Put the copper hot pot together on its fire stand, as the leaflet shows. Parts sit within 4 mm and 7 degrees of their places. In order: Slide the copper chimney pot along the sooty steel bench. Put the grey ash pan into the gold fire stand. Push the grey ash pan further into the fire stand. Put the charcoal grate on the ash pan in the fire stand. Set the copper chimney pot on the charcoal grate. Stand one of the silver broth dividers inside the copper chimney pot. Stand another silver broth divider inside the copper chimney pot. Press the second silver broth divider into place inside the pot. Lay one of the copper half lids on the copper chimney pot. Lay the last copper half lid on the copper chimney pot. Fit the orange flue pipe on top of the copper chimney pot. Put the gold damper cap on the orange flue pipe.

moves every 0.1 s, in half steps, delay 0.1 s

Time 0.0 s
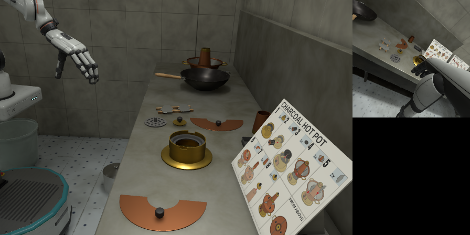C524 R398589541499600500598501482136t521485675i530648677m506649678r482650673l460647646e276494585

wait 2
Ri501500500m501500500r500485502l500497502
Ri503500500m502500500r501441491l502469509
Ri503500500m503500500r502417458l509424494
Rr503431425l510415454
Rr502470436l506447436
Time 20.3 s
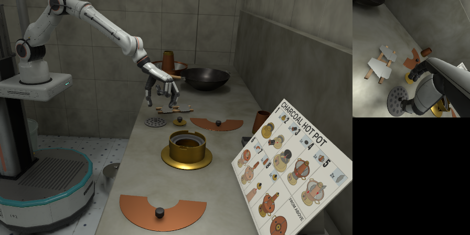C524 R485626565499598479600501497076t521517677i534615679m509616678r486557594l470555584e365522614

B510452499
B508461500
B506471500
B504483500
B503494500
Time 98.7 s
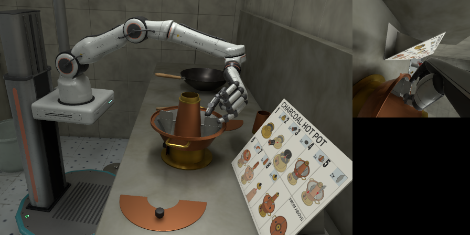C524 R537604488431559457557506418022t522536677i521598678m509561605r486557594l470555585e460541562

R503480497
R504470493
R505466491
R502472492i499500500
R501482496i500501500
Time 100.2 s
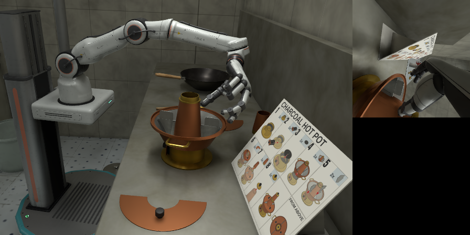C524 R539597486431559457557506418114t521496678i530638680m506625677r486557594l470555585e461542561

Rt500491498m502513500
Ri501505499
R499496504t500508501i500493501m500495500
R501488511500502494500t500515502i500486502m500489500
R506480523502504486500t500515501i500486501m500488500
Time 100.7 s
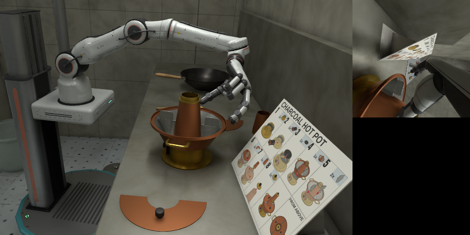C524 R539597487432559457557506418132t522490676i533643678m509644678r486557594l470555585e461542561

R512478539504508478500t500511500i500489500m500488500
R518484553504512472500t500510500i500490500m500488500
R521492558504516470500t500511500i500490500m500488500
R517498555507518469500t500511500i500490500m500488500
R517504551509518469500t500510500i500490500m500488500
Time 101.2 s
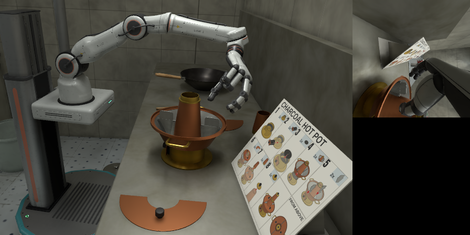C524 R544594499443575466548496412092t522510677i533623679m509624678r486557594l470555585e459538565

R513506548509520469500t500509500i500490500m500488500
R510510545510522472500t500509500i500489500m500488500
R510510545510524474500t500509500i500488500m500488500
R509512542510526474500t500509500i500487500m500488500
R507514542509526476500t500510500i500486500m500488500
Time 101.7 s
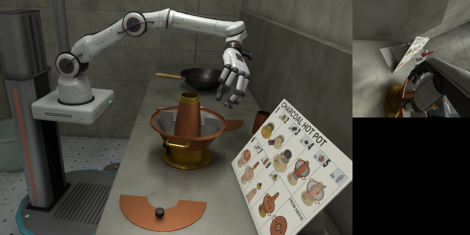C524 R550598513461590482527493404059t522525677i533606679m509604678r486557594l470555585e458536568

R505514541511526476500t500510500i500493500m500495500
R505514541511526478500t500501500
R503516540511528478500t500503499i500496499m500496499r500500498l500500498
R501518540510530480500t500503500i500498500m500497500r500499500l500501500
R501520540510530480500t500505500i500499500l500500501
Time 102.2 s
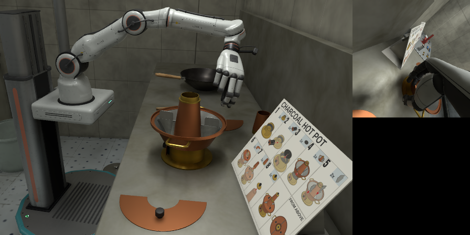C524 R552603525480598498501498400039t522534677i533594678m509595678r486557593l470555584e457534570

R500522542509530482500t499500500r500500501l500500501
R498522541509532484500t500502500
R498526543511532484500t500502500
R498528543510532486500
R498528543510534488500
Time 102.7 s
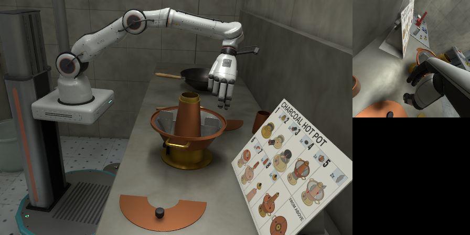C524 R554610538498600510471509405034t522538677i533594678m509594678r486557594l469556585e457534572

R495534546509534490500
R495538546507534492500
R494544548507534492500
R494552548508534494500
R492558543507532498500
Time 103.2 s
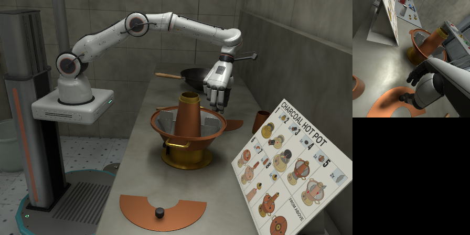C524 R554621551511598514443518420034t522539677i533594678m509594678r486557594l469556585e459536575

R492558533504528499500
R496550522504520501500
R497534510502510501500
R498518501
hold
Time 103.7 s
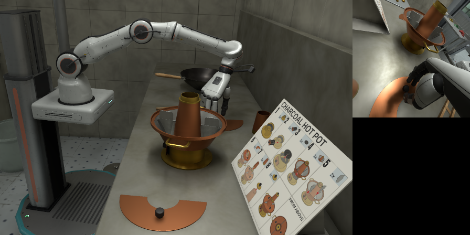C524 R554634558514598514428520433034t522539677i533594678m509594678r486557594l469556585e463544577

hold
R496512499
R497528497502500499500
R497534497
R499528498
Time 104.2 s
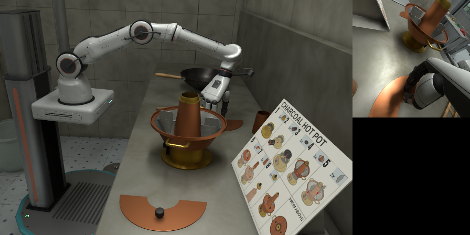C524 R554639558515598515429521433034t522539677i533594678m509594678r486557594l469556585e463544577

R498516499
hold
Rt500503500i500497500m500497500
Rt500505500i500495500m500495500
Rt500505500m500494500
Rt499505500i500495500m500494500
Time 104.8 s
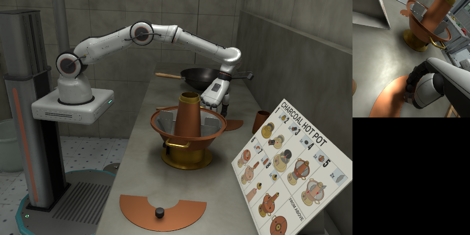C524 R554641558515598515429521433028t522541677i533590678m509591678r486557594l469556585e464546576

Rt499505500i500495500m500494500
Rt500505500i500498500m500494500
Rt500504499m500498499
Rt501513496i499495498m500495497r500501496l501500497
Rt502520493i499491497m500492495r500500496l501501496
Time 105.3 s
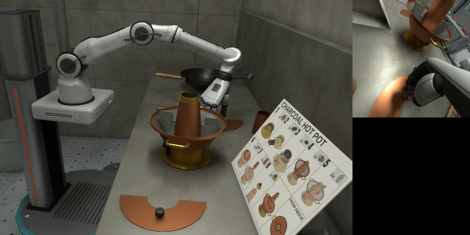C524 R554641558515598515429521433019t521545677i533586678m509585679r486557594l469556585e464546576

Rt501516495i499493498m500493497r500500496
Rt501516495i499492498m500492497r500500496l501501496
Rt501517495r500500496
Rr500501496l501501497
Rm499491497r500501496l500501497
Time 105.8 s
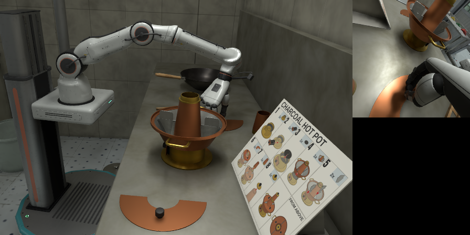C524 R554642558515598515429521433017t522547676i534585678m509585678r486557587l470557578e464546576

Rt502518494i498491497r500501496l500501497
R498494499t502519494m499491496r500501496l500501497
R498480499500498500500r499501497l500501497
R499460498500496500500t502520494r499501497
R504434493500486500500t502521493i498489496m500490495r499502498l500501498
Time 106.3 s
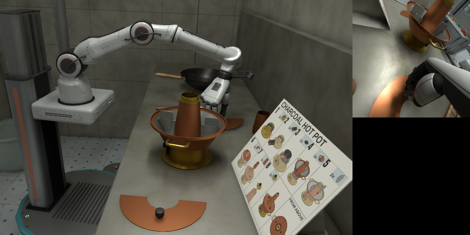C524 R554639558514598515429520432016t522547676i534586678m508584678r486559581l469559573e464545577

R508416488500476500500t502522493i498488496
R511406484501468498500m500490496r500502499
R507408481500462500500
R506416481500462500500
R506422481500462500500
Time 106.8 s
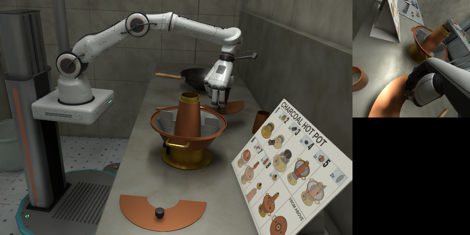C524 R556617554510598518450521416016t522548676i534585678m509584678r486561579l469560572e459537576

R503428482500462500500
R504428480499462498500
R502432480499462498500
R499436481500462500500
R499438481500462500500
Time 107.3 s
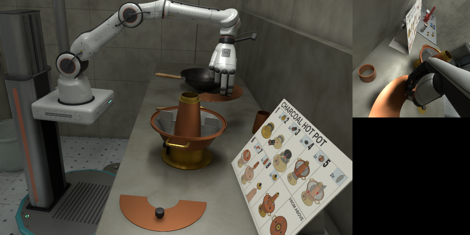C524 R557599549502598521484521404016t522548676i534585678m509584678r486561579l469560572e453527575

R498438479501464498500
R496440478501464498500
R496442478501464498500
R496444478501462498500
R495444476498462499500
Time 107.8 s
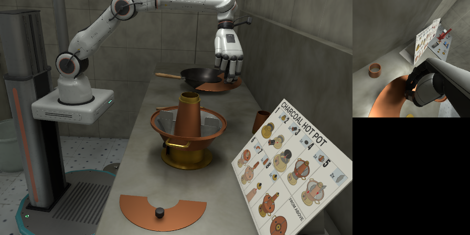C524 R556583544495598521519522404016t522548676i534585678m509584678r486561579l469560572e446520572

R495444476498462499500
R494448477501464498500
R491448474501464498500
R489448474501462498500
R487450473501462498500
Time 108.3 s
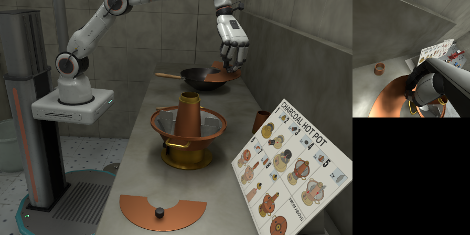C524 R555570537488598517552521417016t522548676i534585678m509584678r486561579l469560572e440515569

R486452471501462498500
R484454468500462500500
R482454470500464500500
R476458466501464498500
R473462465501462498500
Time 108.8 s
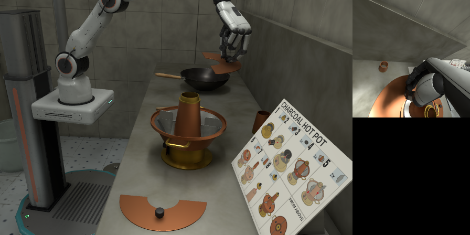C524 R551558529482598512578521441016t522548676i534586678m509584678r486561579l469560572e436513564

R469470462500462500500
R465478463500462500500
R459490461500462500500
R454506464500464500500
R454524470502464501500
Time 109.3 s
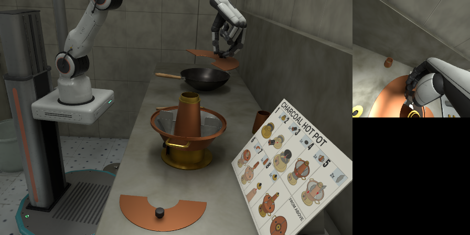C524 R542553518480598505594521473016t522548676i534586678m509584678r486561579l469560572e430510559

R457534477502462501500
R461544484500462500500
R463552491500464500500
R464558496500462500500
R467564499499462502500
